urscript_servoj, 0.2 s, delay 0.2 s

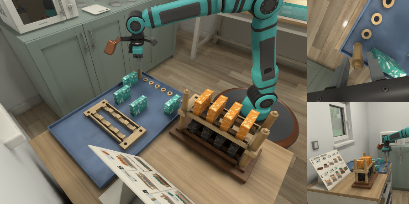R joints 44 17 86 0 77 -2, 614 -525 892, 0 0 -100, 67 74 0, 35. Camera 1153 128 1436, -50 -51 -70, -71 71 -1
servoj([0.7597, 0.2924, 1.5002, 0.0030, 1.3463, -0.0281])
rq_move(174)

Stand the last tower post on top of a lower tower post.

servoj([0.7598, 0.2951, 1.5101, 0.0031, 1.3338, -0.0283])
